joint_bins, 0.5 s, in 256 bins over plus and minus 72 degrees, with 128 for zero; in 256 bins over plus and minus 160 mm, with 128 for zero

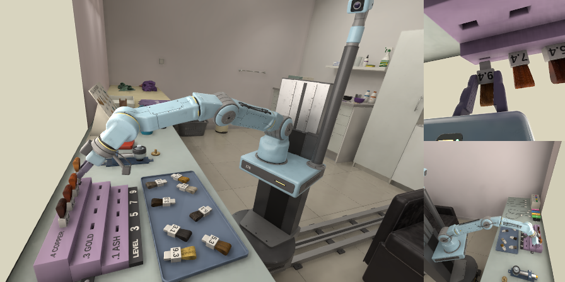R joints 1 70 -24 36 6 43 -2, 885 -145 888, 61 -24 -76, 36 93 -1, 28. Torso joints 450. Base. Camera 983 475 1215, -66 -66 -35, -73 68 9

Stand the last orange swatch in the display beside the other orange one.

128 129 127 128 128 127 130 72 128 128 128 128
